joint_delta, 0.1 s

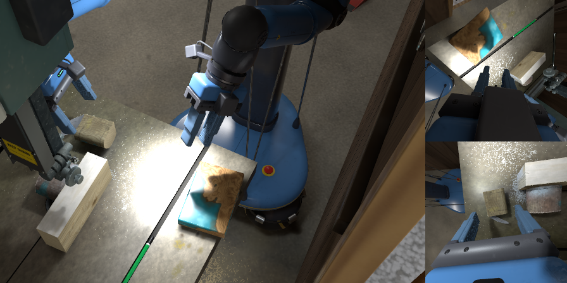R joints 2 29 80 21 -111 87, 591 -157 91, -5 33 -94, 99 14 0, 80. L joints -14 8 115 0 -91 66, 560 94 130, 52 -13 -85, 65 -58 48, 30. Torso joints 817. Camera 1027 332 904, -51 -22 -83, -44 90 3

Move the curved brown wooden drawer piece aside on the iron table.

R500504494504499489500 L439424541465583385500
